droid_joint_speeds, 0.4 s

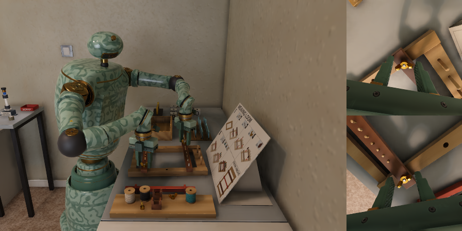R joints 77 58 -71 128 116 -117 22, 419 -242 58, 0 0 -100, 99 -11 0, 41. L joints 99 14 -94 87 117 -103 -17, 532 29 59, 0 1 -100, 85 -53 0, 41. Torso joints 208. Base. Camera 797 -1134 602, -26 91 -32, 96 27 1

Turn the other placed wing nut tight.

[-0.20, -0.06, 0.25, -0.01, 0.07, -0.20, -2.16, 0.63, 0.23, -0.03, -0.32, -0.01, 0.12, 0.34, 2.08, 0.63, 0.001, 0.000, 0.000, 0.000]
